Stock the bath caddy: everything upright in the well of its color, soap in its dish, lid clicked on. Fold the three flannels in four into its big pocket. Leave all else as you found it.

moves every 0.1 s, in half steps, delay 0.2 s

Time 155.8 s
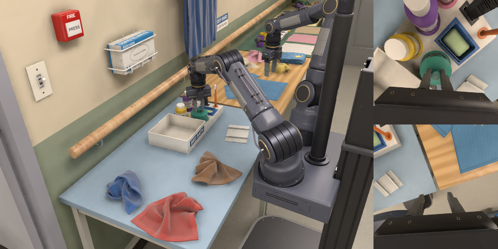C530 R594656633500600500567500574057e639568575 L505689602500600500597500523022e532604533

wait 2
L499500498
L499502498
L499506498
L501508497
L501510497
L499510498
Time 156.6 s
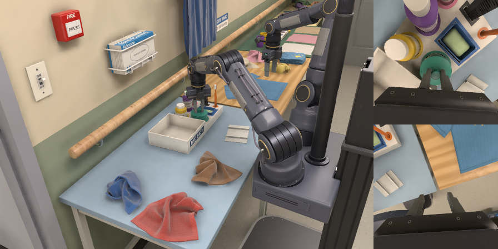C530 R594656633500600500567500574057e639568575 L504689602500600500597500523022e532605534

L499510498
L499508498
hold
L501502497
hold
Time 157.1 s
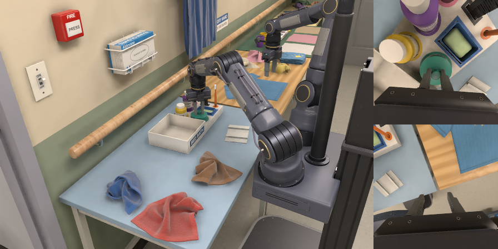C530 R595656633500600500567500574057e639568575 L504692603500600500597500523022e532606534

hold
L501504497500500500520
hold
hold
hold
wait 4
